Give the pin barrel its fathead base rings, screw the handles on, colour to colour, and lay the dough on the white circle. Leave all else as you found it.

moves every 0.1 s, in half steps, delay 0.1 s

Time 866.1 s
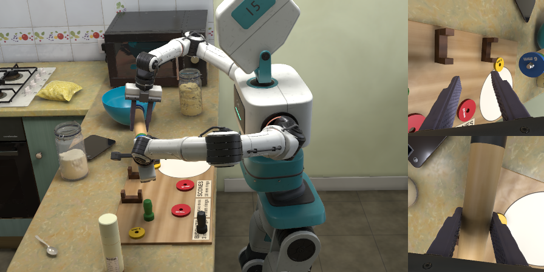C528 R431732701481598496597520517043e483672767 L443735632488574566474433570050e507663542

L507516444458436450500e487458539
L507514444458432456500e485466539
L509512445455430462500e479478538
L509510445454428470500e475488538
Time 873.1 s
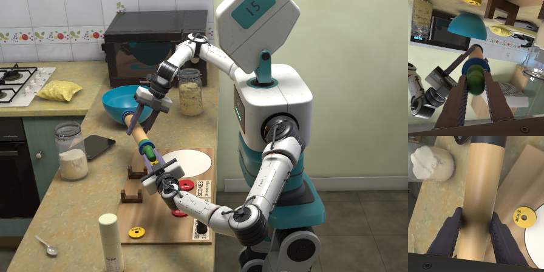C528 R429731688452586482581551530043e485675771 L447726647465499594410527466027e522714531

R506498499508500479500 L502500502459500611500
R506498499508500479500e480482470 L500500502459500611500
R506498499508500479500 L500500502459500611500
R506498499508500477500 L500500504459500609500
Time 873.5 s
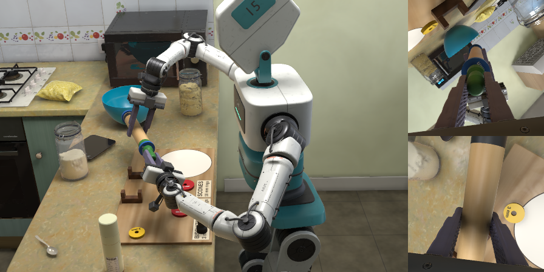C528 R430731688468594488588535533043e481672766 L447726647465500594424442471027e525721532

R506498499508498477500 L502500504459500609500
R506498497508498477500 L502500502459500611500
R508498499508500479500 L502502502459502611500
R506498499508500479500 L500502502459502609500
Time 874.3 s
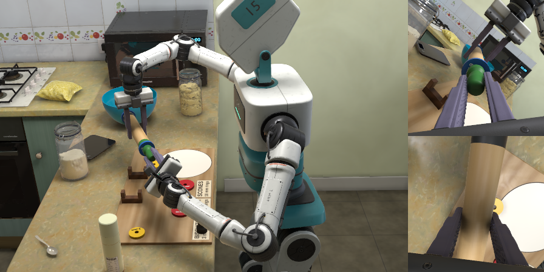C528 R431732689501600500593499536043e472670751 L447726647464500593569433527027e530735539

R506498499507500485500 L500502502459500609500
R506498499505500484500 L500502504459500611500
R504498498505500486500 L500500504459500611500
R504496498505500488500 L500500504461500603500
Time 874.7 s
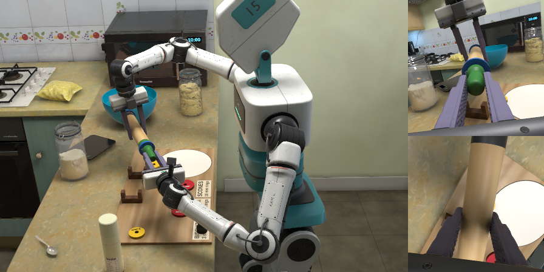C528 R432732689513599505593486535043e469670745 L447727647464500593592516535027e533743545

R504496498503500492500 L500500504477500564500
hold
hold
hold
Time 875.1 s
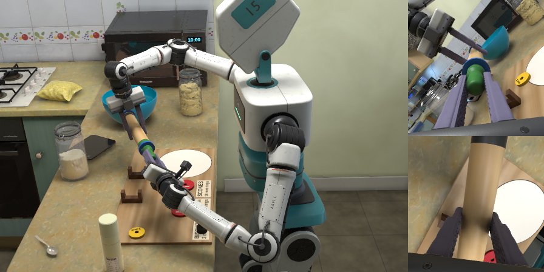C528 R432731689518598507592480535043e468671742 L447727647464500593572564528027e534747549

L502500504484502543500
L502498504467502586500e501516516
L504498504461500601500
L504500504461502605500
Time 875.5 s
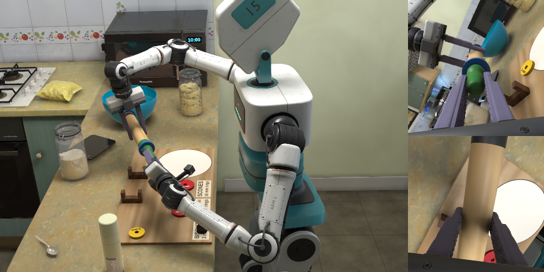C528 R432731689518598507592480535043e468671742 L446727647464500593548586519027e534749551

L502500504461502605500
R502498498 L502500504464502597510
L502500504477500560509
L502500504492500521500
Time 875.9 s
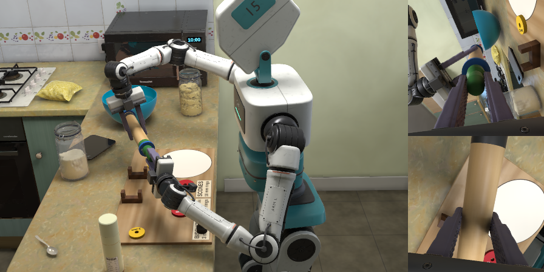C528 R432732689518598507592480535043e468671742 L446727647465499594473596491027e535754556

hold
hold
hold
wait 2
R498496502499500506500 L502500500516500453500
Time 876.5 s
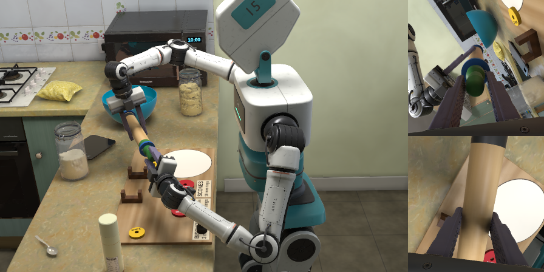C528 R432732689519598507592480535043e468671742 L447727648465499594464593487036e535754557

R498498502497500510500 L502500500534500407500
R498496502495500512500 L502500498541500391500
R496496500495502514500 L502500498541500389500
R496496498495500516500 L502500500541500389500
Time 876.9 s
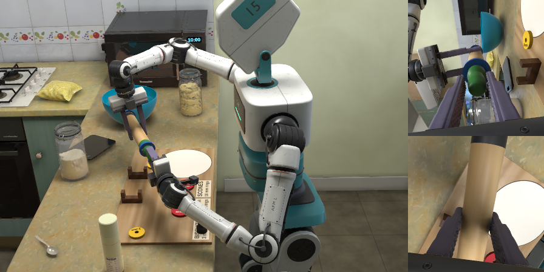C528 R432732689513599505593486535043e469670745 L447727648465500594519598507036e535751553

R498498498493500517500 L500500500541500389500e493472469
R498498500492500519500 L500500500541500389500
R498496500492500519500 L500500500541500389500
R498496498490500519500 L502498500541500391500
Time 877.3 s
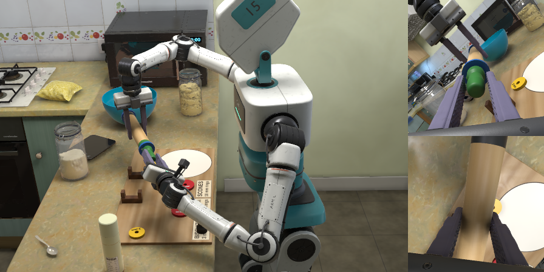C528 R431732689499600501594501535043e473670752 L447727648465501594584545531036e533745546

R496496498490500519500e521496534 L502498500541500391500
R496496500492500521500 L502500500541500389500
R498496500492500521500 L502500500541500389500
R498496498492498521500 L500498500541500389500
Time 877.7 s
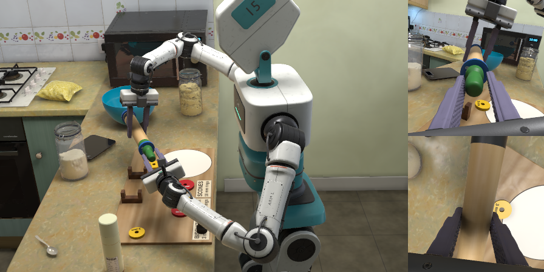C528 R430732689483598494592518534043e477670759 L447727648465500594585459532036e531739541

R496496498490498521500 L500498500541500391500
R496496498490500521500 L500500500541500391500
R498496500492500521500 L502500500541500389500
R498496500492500521500 L500498500539500389500
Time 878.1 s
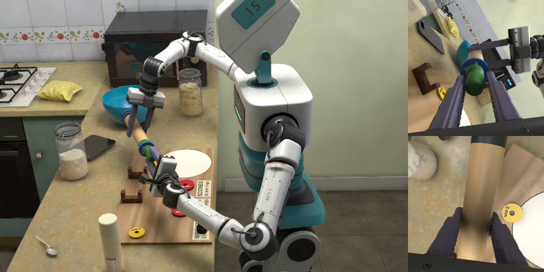C528 R429731688467593488587536533043e481672766 L447727648465500594523403508036e528732537

R498496500492500521500 L500498500539500391500
R498494498492500521500 L500500500541500391500
R498494498492500519500 L500500498541500391500
R498496498493500517500 L500498498541500391500
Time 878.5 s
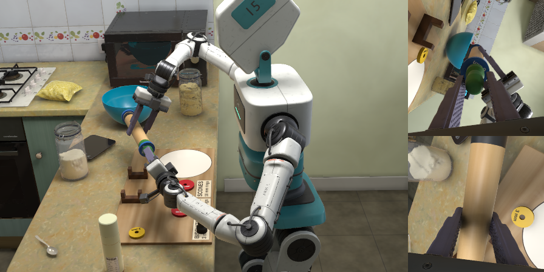C528 R429731688451586482580552530043e485674771 L447726648465500594444420479036e526724533

R498496500493500517500 L500500500539500389500
R500496500493498517500 L500500500541502389500
R500496500495498516500 L500500500541500391500
R500498500495500514500 L500500500541500391500
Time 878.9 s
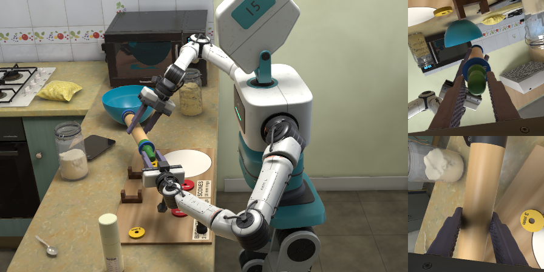C528 R428730688440577478572564528043e489678775 L447726648465500594406498465036e523718531

R500496500495500510500 L500498500539500399464
R500496500498500506500 L500500500523500438500
Re502494500 L502500500508502479500
hold
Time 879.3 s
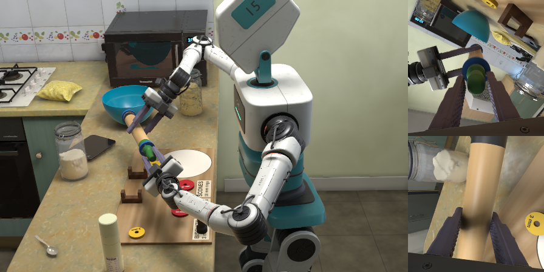C528 R428730688434571475567570526043e491680777 L447726648464499593429565473036e521713531

hold
hold
hold
hold
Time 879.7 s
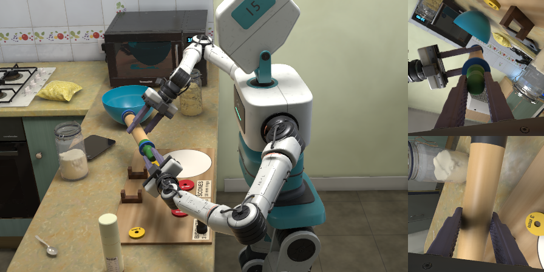C528 R428730688434571475567570526043e491679777 L447726648465500594430566474027e521713531

hold
hold
L502500502500500500500
L502498502
hold
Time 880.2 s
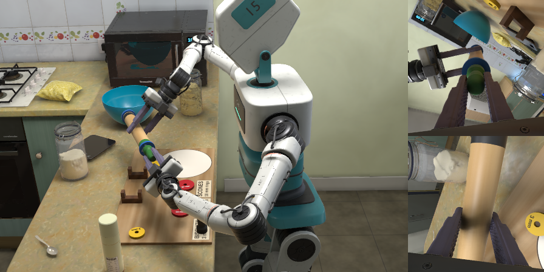C528 R428730688434571475567570526043e491679777 L447727648465500594430566474027e521713531

hold
hold
R500500498502502496500 L500500500484500547500
R502500498505502492500 L500500500466500593500
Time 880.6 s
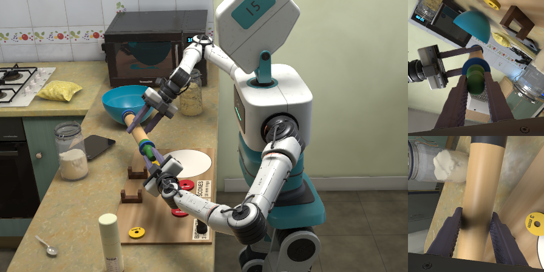C528 R428730688435572475567570526043e491679777 L447726648465500594427562473027e521712530

R502500498505502488500 L500500500461500611500
R502500500505502486500 L500498502459500611500
R504500500505502484500 L500498502459500609500
R504498498505502482500 L502498502461500609500
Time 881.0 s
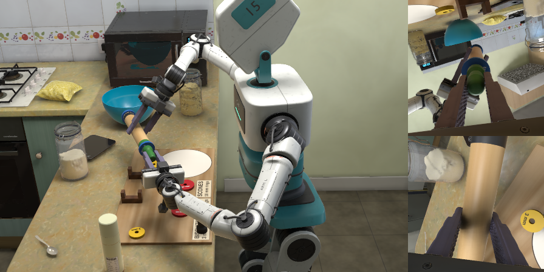C528 R428731688442579478573562528043e489677775 L447726648465500594408479466027e523718532

R502500498507500483500 L502500502461500611500
R502500500508500481500 L502500502461500611500
R504500500508502481500 L502500502459500611500
R504500500510502481500 L500500502459500611500
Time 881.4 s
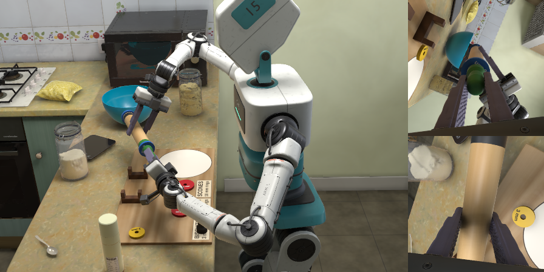C528 R429731688454587483582549531043e485674771 L447726648465500594458411484027e526725534

R504500500510502479500e480480472 L500500502461500609500
R506500501510500479500 L500500502461500609500
R506498501510500479500 L502500502461500611500
R506498501510500477500 L500500502461500611500
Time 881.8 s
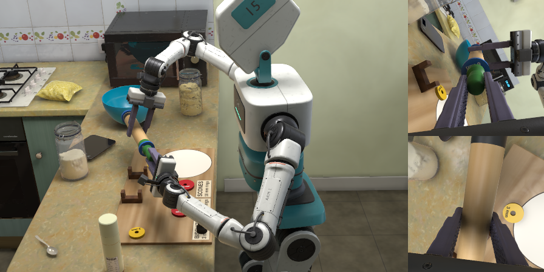C528 R430731688469594489588533533043e481671765 L447727648465500594539409515027e528732537

R504498500508500477500 L500500502461500611500e508532521
R504500498508502479500 L500500502461500609500
R504498500508502479500 L500498502461500609500
R506498501508502479500 L500498502459500611500
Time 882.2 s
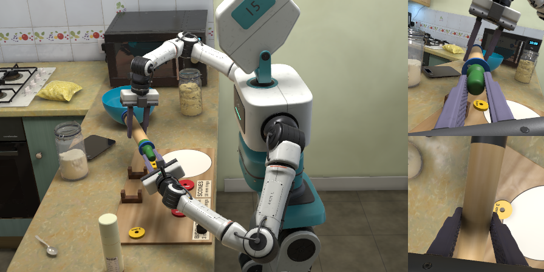C528 R430732689487599495593514535043e476670758 L447727648465500594591475534027e531739541

R504498500508502481500 L500500502459500611500
R504498500508502481500 L500500502461500611500
R504498500508502481500 L500500502461500611500
R502498500507502483500 L500500502459500611500
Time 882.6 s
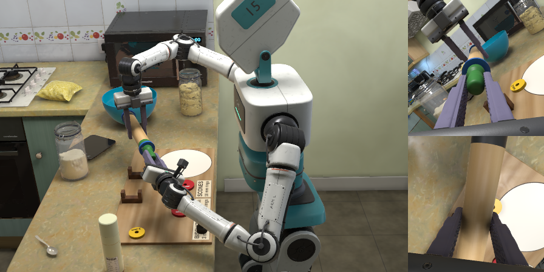C528 R431732689502600501593497535043e472669751 L447727648464500593574560529027e533746548

R502498500505502484500 L502498504459500609500
R504498500505502486500 L502498504459500609500
R504498500505502488500 L502500504459500611500
R502498500505502488500 L502500502461500603510
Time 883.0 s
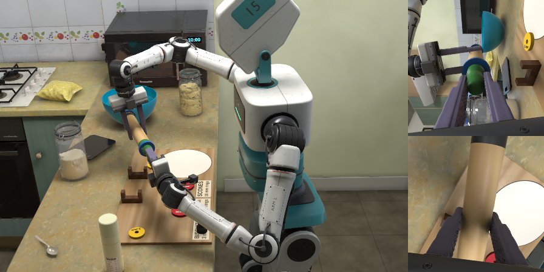C528 R432732689514599506592485535043e469670745 L446727648464500593503600501027e535752554

L502500502477500564500
hold
R502496500
hold
